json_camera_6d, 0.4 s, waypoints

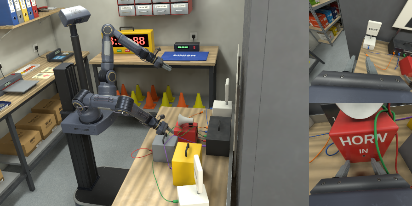R 131 226 2059, 83 56 5, -25 45 -86, 64. L 114 -261 2317, 86 48 16, -8 45 -89, 32. Base. Camera 1957, -8 -89 -45
{"right": {"position": [0.131, 0.226, 2.059], "rotation": [0.503, -0.698, -0.510, -0.246, 0.450, -0.858], "gripper": 0.064}, "left": {"position": [0.114, -0.261, 2.317], "rotation": [0.503, -0.753, -0.424, -0.081, 0.447, -0.891], "gripper": 0.032}, "base": [0.000, 0.000, 0.000]}

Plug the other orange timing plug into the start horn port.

{"right": {"position": [0.148, 0.224, 2.057], "rotation": [0.493, -0.707, -0.508, -0.241, 0.449, -0.860], "gripper": 0.064}, "left": {"position": [0.115, -0.260, 2.318], "rotation": [0.504, -0.753, -0.424, -0.081, 0.447, -0.891], "gripper": 0.032}, "base": [0.000, 0.000, 0.000]}
